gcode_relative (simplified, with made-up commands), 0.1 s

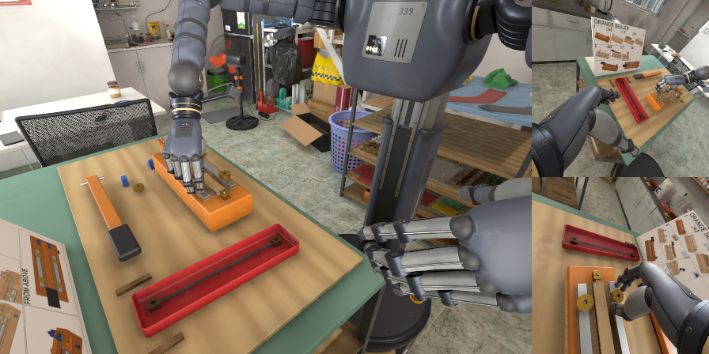R 563 -132 98, 0 0 -100, 61 79 0, 29, tips 15 24 125, 24 69 125, 6 68 125, -10 40 66, -21 39 59. L 517 298 255, -36 -74 -57, -93 31 18, 96, tips 15 12 123, 21 -106 124, 4 -106 125, -13 -107 122, -28 -104 102. Base. Camera 766 371 441, -51 -67 -54, -78 63 -3

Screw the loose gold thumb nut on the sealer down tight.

T1 G91 G1 X-0.4 Y0.3 Z0.3 A0.2 B-0.2 C6.3 S29.1
